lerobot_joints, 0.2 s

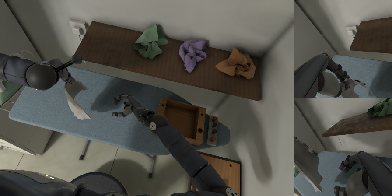R joints 32 60 -61 113 92 -18 30, 452 -92 1061, -18 83 -53, 98 21 0, 40, tips 15 19 124, 24 74 126, 6 74 125, -10 40 66, -22 39 59. L joints 83 29 -82 125 52 -115 131, 472 90 1183, 14 -15 -98, -74 -67 0, 0, tips 15 -34 125, 23 -48 125, 7 -46 125, -10 -43 56, -22 -42 51. Torso joints 866. Base. Camera 120 -253 1833, 47 5 -88, 22 -97 7
{"right_j1.pos": 32.4, "right_j2.pos": 59.9, "right_j3.pos": -61.0, "right_j4.pos": 113.1, "right_j5.pos": 92.3, "right_j6.pos": -18.1, "right_j7.pos": 30.5, "right_grip.pos": 41, "right_thumb_x.pos": 14.7, "right_thumb_y.pos": 19.2, "right_thumb_z.pos": 124.3, "right_index_x.pos": 23.5, "right_index_y.pos": 74.1, "right_index_z.pos": 125.6, "right_middle_x.pos": 6.1, "right_middle_y.pos": 73.9, "right_middle_z.pos": 125.3, "right_ring_x.pos": -9.9, "right_ring_y.pos": 40.4, "right_ring_z.pos": 66.0, "right_little_x.pos": -21.7, "right_little_y.pos": 39.0, "right_little_z.pos": 59.5, "left_j1.pos": 83.0, "left_j2.pos": 29.3, "left_j3.pos": -82.1, "left_j4.pos": 125.2, "left_j5.pos": 51.7, "left_j6.pos": -115.3, "left_j7.pos": 130.7, "left_grip.pos": 0, "left_thumb_x.pos": 14.9, "left_thumb_y.pos": -33.9, "left_thumb_z.pos": 125.0, "left_index_x.pos": 22.5, "left_index_y.pos": -48.4, "left_index_z.pos": 125.0, "left_middle_x.pos": 7.3, "left_middle_y.pos": -46.3, "left_middle_z.pos": 125.2, "left_ring_x.pos": -10.2, "left_ring_y.pos": -43.4, "left_ring_z.pos": 55.8, "left_little_x.pos": -21.7, "left_little_y.pos": -41.6, "left_little_z.pos": 50.9, "t1.pos": 866.1, "forward.pos": 0.0, "left.pos": 0.0, "turn_left.pos": 0.0}

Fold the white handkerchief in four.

{"right_j1.pos": 32.4, "right_j2.pos": 59.9, "right_j3.pos": -61.0, "right_j4.pos": 113.1, "right_j5.pos": 92.3, "right_j6.pos": -18.1, "right_j7.pos": 30.5, "right_grip.pos": 42, "right_thumb_x.pos": 14.8, "right_thumb_y.pos": 19.1, "right_thumb_z.pos": 124.3, "right_index_x.pos": 23.5, "right_index_y.pos": 74.4, "right_index_z.pos": 125.6, "right_middle_x.pos": 6.0, "right_middle_y.pos": 73.7, "right_middle_z.pos": 125.3, "right_ring_x.pos": -9.9, "right_ring_y.pos": 40.4, "right_ring_z.pos": 65.8, "right_little_x.pos": -21.6, "right_little_y.pos": 38.9, "right_little_z.pos": 59.5, "left_j1.pos": 83.0, "left_j2.pos": 29.3, "left_j3.pos": -82.1, "left_j4.pos": 125.2, "left_j5.pos": 51.7, "left_j6.pos": -115.3, "left_j7.pos": 130.7, "left_grip.pos": 0, "left_thumb_x.pos": 17.1, "left_thumb_y.pos": -60.3, "left_thumb_z.pos": 114.7, "left_index_x.pos": 20.2, "left_index_y.pos": -38.2, "left_index_z.pos": 120.9, "left_middle_x.pos": 4.5, "left_middle_y.pos": -36.2, "left_middle_z.pos": 119.3, "left_ring_x.pos": -10.3, "left_ring_y.pos": -43.7, "left_ring_z.pos": 55.5, "left_little_x.pos": -21.0, "left_little_y.pos": -40.8, "left_little_z.pos": 51.7, "t1.pos": 866.2, "forward.pos": 0.0, "left.pos": 0.0, "turn_left.pos": 0.0}
